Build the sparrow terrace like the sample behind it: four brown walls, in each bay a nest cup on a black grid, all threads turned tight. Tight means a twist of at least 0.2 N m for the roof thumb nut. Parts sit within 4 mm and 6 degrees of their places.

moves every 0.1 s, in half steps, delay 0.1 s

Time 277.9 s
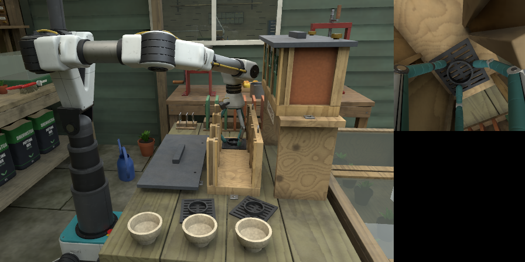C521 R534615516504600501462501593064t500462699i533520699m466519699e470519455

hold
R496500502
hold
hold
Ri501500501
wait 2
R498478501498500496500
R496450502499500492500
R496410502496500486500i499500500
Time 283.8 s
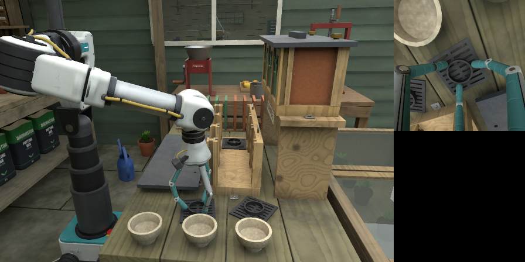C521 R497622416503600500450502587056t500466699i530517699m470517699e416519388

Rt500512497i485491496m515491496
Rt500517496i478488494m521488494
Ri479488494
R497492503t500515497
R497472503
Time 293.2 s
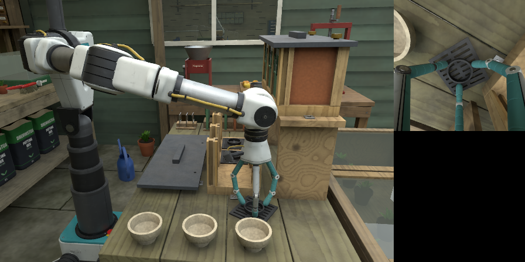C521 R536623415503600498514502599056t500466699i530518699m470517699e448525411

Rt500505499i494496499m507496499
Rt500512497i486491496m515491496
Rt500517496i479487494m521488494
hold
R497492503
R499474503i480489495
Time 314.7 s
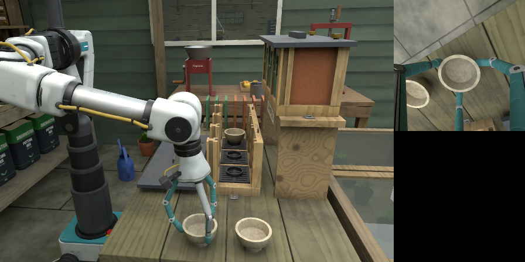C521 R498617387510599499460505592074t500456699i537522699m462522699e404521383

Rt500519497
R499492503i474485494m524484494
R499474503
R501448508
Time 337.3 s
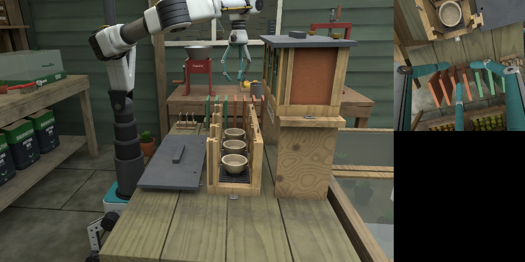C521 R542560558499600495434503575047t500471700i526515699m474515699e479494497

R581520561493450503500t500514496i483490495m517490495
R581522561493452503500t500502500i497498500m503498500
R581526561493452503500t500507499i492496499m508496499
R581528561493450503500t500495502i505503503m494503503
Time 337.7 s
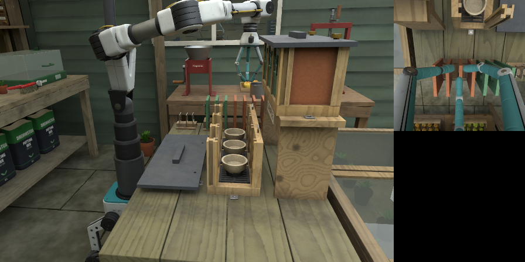C521 R555563567498600490417503555025t500480698i516509698m484509698e489496513

R578534560493450503500
R575540559493450505500
R571548554492450506500i502501500
R564556549492454506500
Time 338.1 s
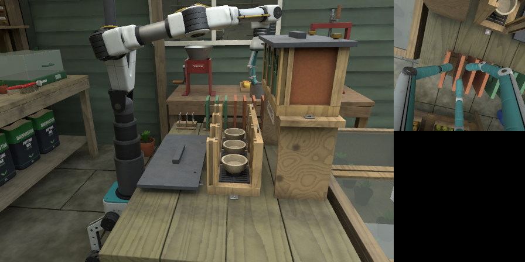C521 R568569576497599486405502531032t500477699i519511700m480511700e495500532

R544560536494464502500
R524558520496476502500
R508540508
R501522502
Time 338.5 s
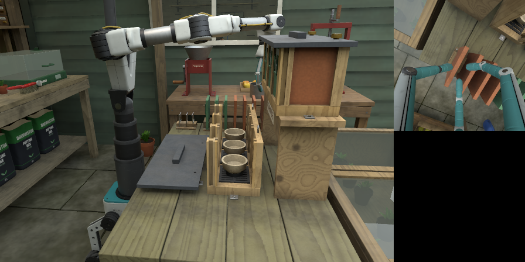C521 R575578581497598483401500512033t500477699i520511699m480511700e498507549

hold
hold
hold
hold
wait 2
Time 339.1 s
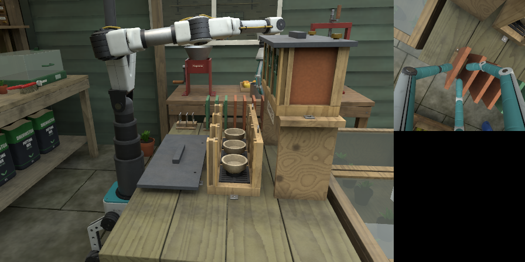C521 R575580581498598483401500511033t500477699i520511699m480511700e499509550

hold
R494498502
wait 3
R497510503
R497524503
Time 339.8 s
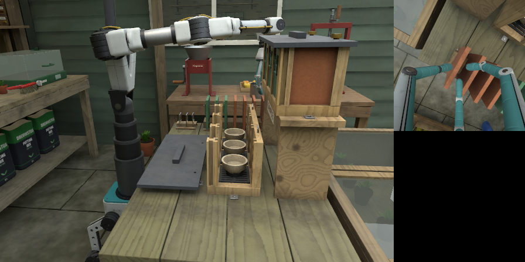C521 R575580581498598483401500511033t500477699i520511699m480511700e499509549

R497542503
R497550503
R496548502
R496542502t500502500i498499500m503499500
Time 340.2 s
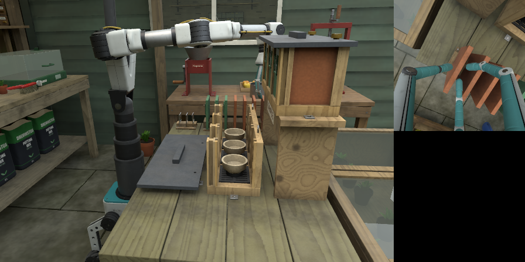C521 R575587582498598483401500511033t500477699i520511699m480511700e499511549

R496528502t500508500i493496500m508496500
R496516502t500512500i490494500m510494500
Rt500503499i496498499m504497499
Rt500508497i489493496m512493495
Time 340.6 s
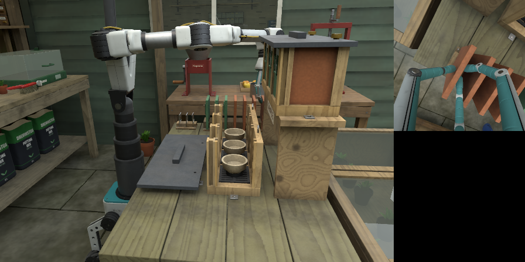C521 R575592582498598483401500511016t500485700i512508700m488507700e499514549

Rt500516493i482488491m519488490
Rt500520492i480487490m521486490
Rt500521492i487488493m513487493
Ri487486493m512485493
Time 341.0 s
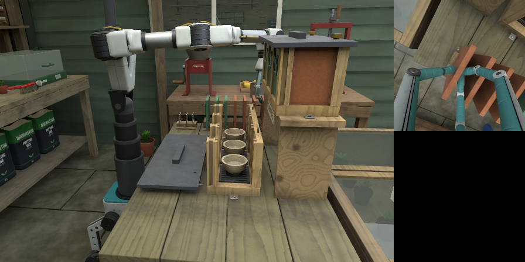C521 R575592582498598483401500511006t500487698i505506696m496506696e499514549

R496492502
R496474502t500519493i488485493m512484493
R496446502
R497410503i489484493m511483493
R496378502
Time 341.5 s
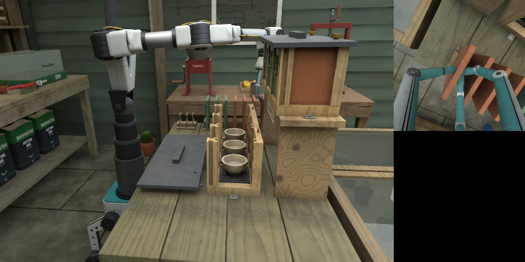C521 R575589582498598483401500511006t500486698i505505696m496505696e499513549

R496360502m510483494
R493352499500496500500i490484494m509483494
R481352491500486500500
R467358475502476499500
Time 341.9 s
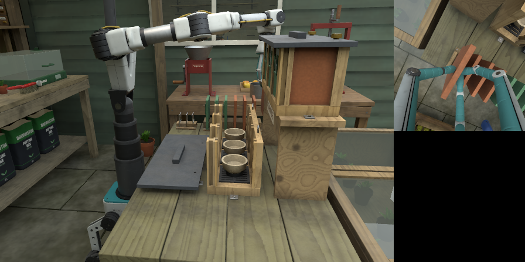C521 R575570581498598483401500511006t500485698i505504697m496504697e498504550

R447372453503468501500t500521493i491484494m508483494
R430388434503464501500
R415408419503462501500t500522492i492484494m507483494
R408422411503462501500e444450348
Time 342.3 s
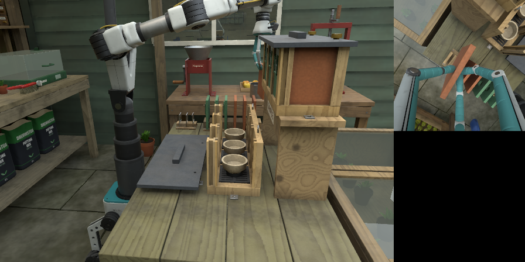C521 R569550576501599484400500496006t500484699i505503697m495503697e494491539

R403436405503462501500i494484494m506483494
R400444399503462501500
R401454397503462501500
R402458392503462501500
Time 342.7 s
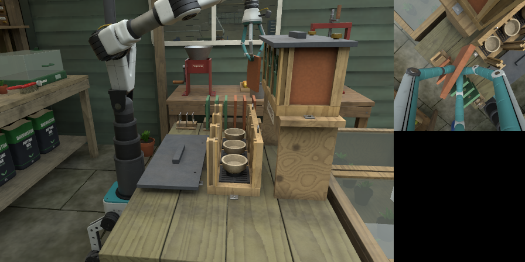C521 R555539561505599486403501475006t500484699i505503697m495503697e485484515

R404466389500464500500i495483495m505483495
R409468384500464500500
R415474382500462500500
R419476378500462500500
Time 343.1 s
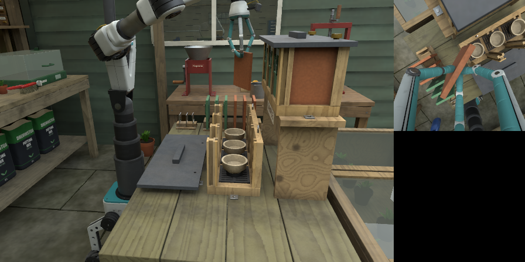C521 R541533543508599488410502456006t500484699i505503697m495503697e472484494

R422480374500462500500e398524398
R427482370499462498500
R434486367499462498500
R442490364497462499500
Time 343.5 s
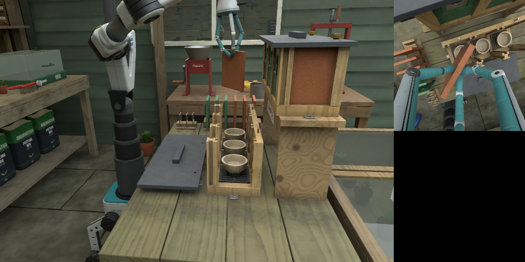C521 R529530523511599490421503439006t500484699i505503697m495503697e456487477

R450494363497462499500
R457496359497462499500t500524491
R465498358497462497500
R473500355497462497500e419536458
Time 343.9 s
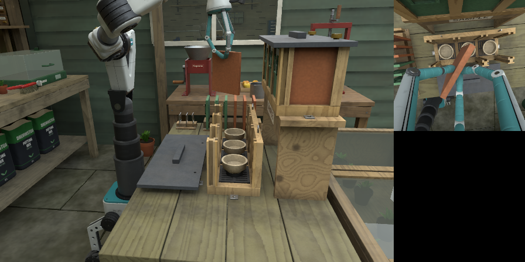C521 R521529501514599492436503424006t500484699i505503697m495503697e441493466

R482504356497462497500
R488508355497462497500
R497512356496462495500
R503516355496462495500
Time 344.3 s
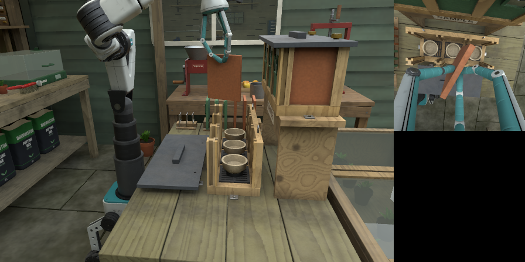C521 R518530478517598494453503412006t500484699i505503697m495503697e430499460

R509520355493462494500
R513526357493462494500
R518536364493464494500
R517546377493466494500
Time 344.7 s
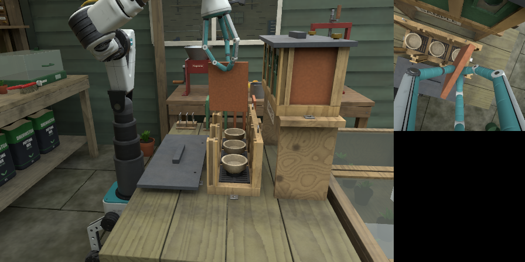C521 R520533455521598496472502404006t500484699i505503697m495503697e426503458

R514552411494474496500
R508552447495482498500
R502536480497490497500
hold
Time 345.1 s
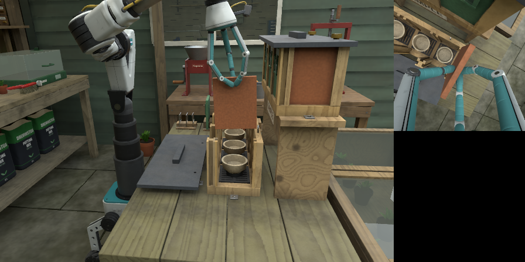C521 R523542439523597498487501401006t500484699i505503697m495503697e425506457

hold
R497500503
R497498503
hold
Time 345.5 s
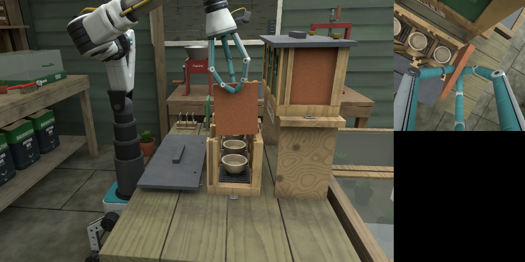C521 R523544438524597497489500401006t500484699i505503697m495503697e424507457

R497498503
R496504502502500499500t500525490i495484494m504484495
R497512499504500498500
R497516497
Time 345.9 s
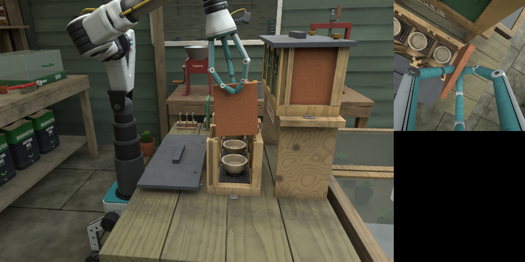C521 R523545438524597498489500401006t500484699i505503697m495503697e424507457

R497516499
R498512501
R497510503
R495508504501500502500
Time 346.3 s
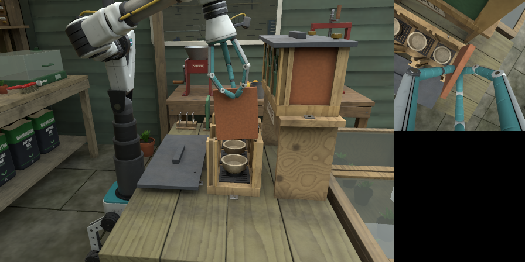C521 R523548437524597499489502401006t500484699i506503697m495503697e423508456

R493506505
R495504504500500504500
R499502503501500506500e513490505
R501502502
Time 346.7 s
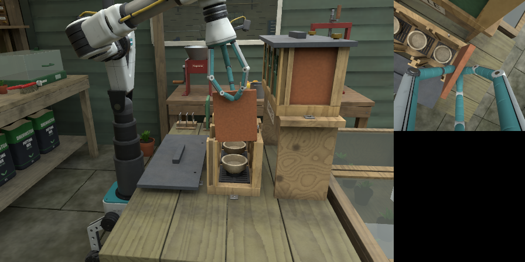C521 R523550437523597499489502401006t500484699i506503697m495503697e423509456

R503502503500500504500
hold
hold
hold
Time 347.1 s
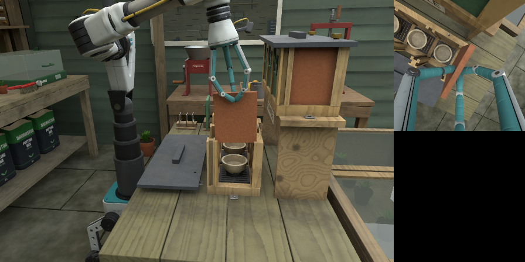C521 R523551437521598499489502401006t500484699i506503697m495503697e425507457

hold
R502516504502500504500
R505538502501500506500
R507566501
R505586502500500504500
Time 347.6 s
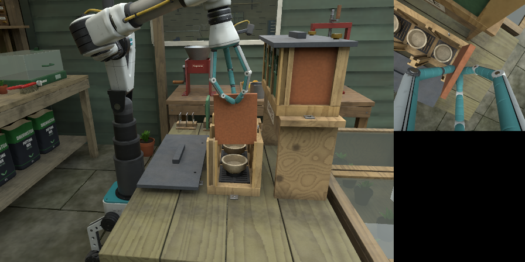C521 R524553437519598500489502401006t500484699i506503697m495503697e426507457

R501602502
R497612503
R497616503
R497610503
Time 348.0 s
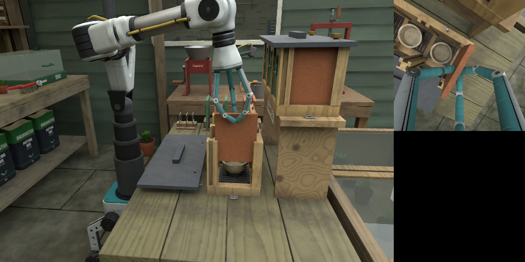C521 R525568437517599499489501401006t500484699i506503697m495503697e426512457

R497590503
R497566503t500519493i494491497m505491497
R497538503t500506498i499496499m501496499
R497520503t500499500i501500500m499500500
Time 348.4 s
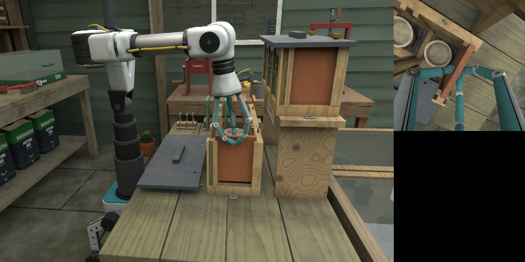C521 R525584437517599499489501401006t500484699i506504697m495504697e424516456

Rt500499500
Rt500499500i502500500m498500500
Rt500498500i502501500m497501500
Rt500495500i508504500m492504500
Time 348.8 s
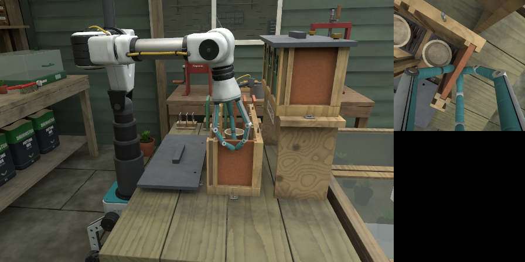C521 R525586437517599500489502401010t500482699i507505697m494505697e424517456

Rt500493500i511506501m488506501
Rt500496501i509505502m490505502
Rt500500501
Rt500502500i502501501
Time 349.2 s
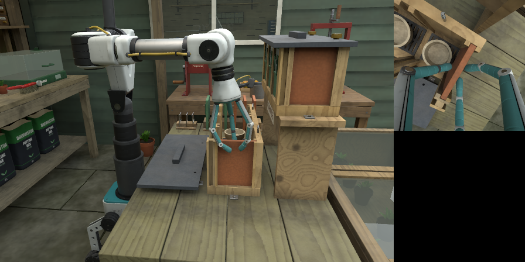C521 R525587437517599500489502401031t500475699i517510698m483510698e424517456

hold
R499494503t500501500
Ri501500500
hold
hold
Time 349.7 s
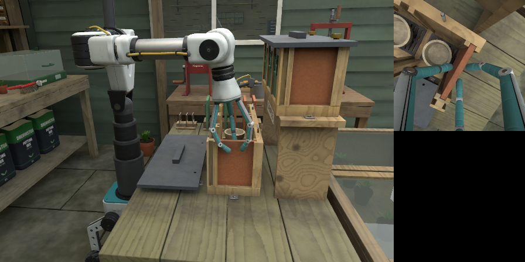C521 R525586437517599500489502401032t500477700i520511699m481511699e424517456

hold
R497472503
R497448508500502500500
R491422530501510502500
R482412560501520502500e492478501
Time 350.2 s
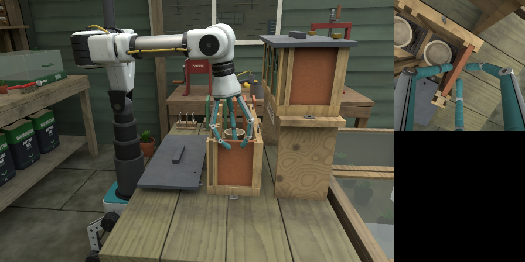C521 R525583438517599500488502401032t500477700i520511699m481511699e424516456

R474420596502528504500e482482499
R467438621502536504500m499500500e480484498
R466456639502538506500
R467468647502540506500
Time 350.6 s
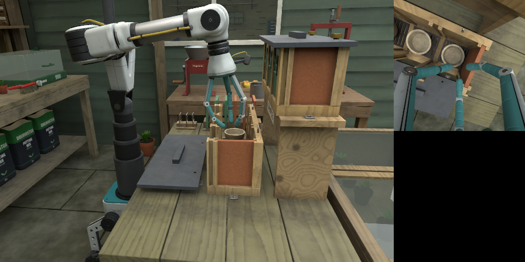C521 R521571452516599498473502404033t500477700i520511699m481511699e421513456

R473476651502542504500
R478480653502542504500
R486484654502542504500
R493486655502542504500
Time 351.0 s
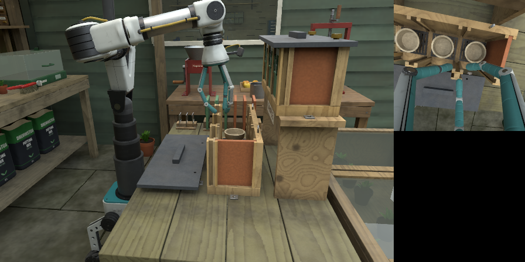C521 R517568474513599495453502412033t500477700i520511699m480511699e422512456

R501488654502542504500e566470522
R508490655502542504500e580468529
R516492654501542502500e593466539
R524494653501542502500e600468546
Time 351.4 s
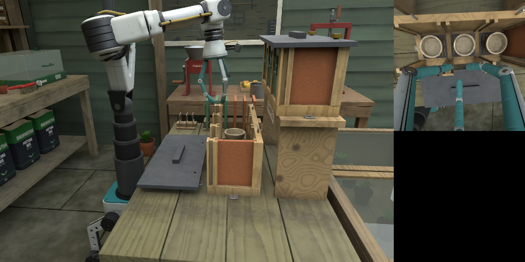C521 R517566498510599493434501425033t500477700i520511699m480511699e432508459

R534496651501542502500
R541498648501542502500
R550500646498542501500
R557500643498542501500
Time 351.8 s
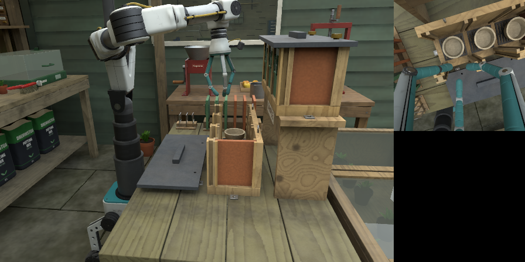C521 R523566521507599491419500441033t500477700i520511699m480511699e450502468

R563502641497542499500e615474601
R568504638497542499500
R575506633497542499500
R580508631497542499500
